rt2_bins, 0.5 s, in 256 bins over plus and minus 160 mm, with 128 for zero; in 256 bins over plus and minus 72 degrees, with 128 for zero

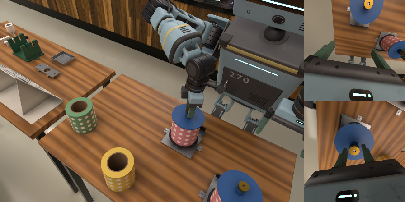R 439 -123 206, 0 0 -100, 79 61 0, 43. L 467 174 316, 0 0 -100, 0 -100 0, 110. Base. Camera 948 73 793, -56 -42 -72, -62 78 3

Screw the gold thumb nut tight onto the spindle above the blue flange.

0 128 128 135 128 128 128 138 128 128 128 128 128 128 0 128 128 128
